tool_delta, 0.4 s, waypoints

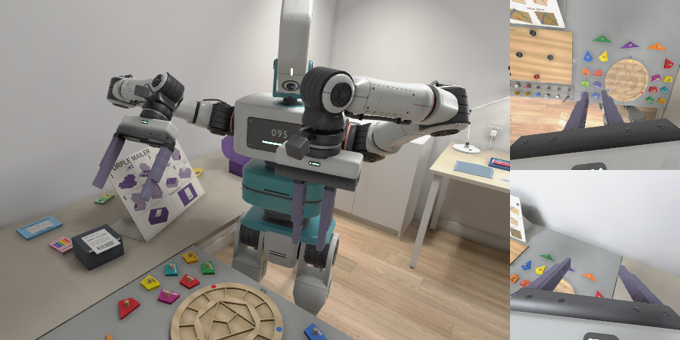R -273 335 640, -28 71 -65, -92 0 39, 116. L 109 343 490, 0 100 0, -91 0 42, 32. Base. Camera 734, 2 40 92, 100 -4 0

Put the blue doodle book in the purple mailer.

R463560508472494539500 L500500500 B500500500
